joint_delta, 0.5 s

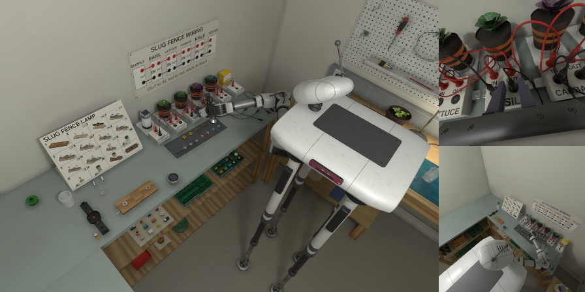R joints 62 89 -98 119 -147 61 77, 840 -25 905, 80 -2 -60, -3 -100 -1, 24. Torso joints 615. Base. Camera -95 968 2166, 39 -53 -76, -74 -67 9

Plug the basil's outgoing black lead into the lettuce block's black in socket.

R520511512533518510497500 B500500500
